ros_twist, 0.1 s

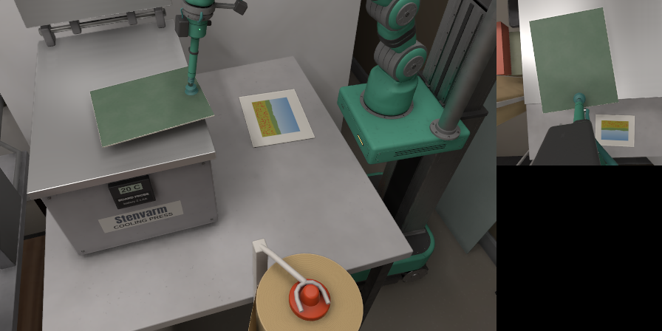R 695 152 333, 21 4 -98, 18 -98 0, 0. Camera 701 963 990, -11 -64 -76, -98 20 -2

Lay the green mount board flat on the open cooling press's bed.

twist: {linear: {x: 0.162, y: -0.016, z: -0.053}, angular: {x: 0.02, y: 0.01, z: -0.27}}
gripper: {position: 0.000}
